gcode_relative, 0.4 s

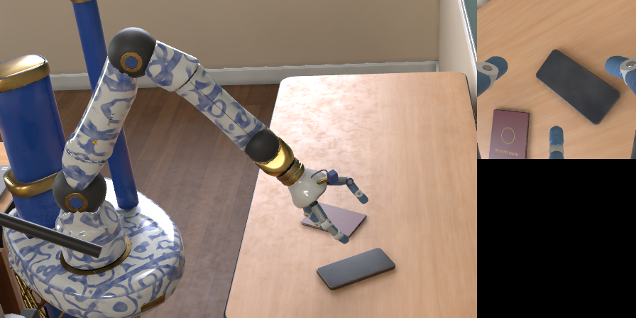R 395 438 131, 46 45 -77, -8 -84 -54, 109, tips 0 -62 146, 54 31 147, -54 31 147. Camera 1457 -483 1147, -72 46 -51, 59 80 -11

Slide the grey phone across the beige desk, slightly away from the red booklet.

G91 G1 X12.3 Y16.1 Z-31.4 A10.1 B10.0 C4.9 S108.9
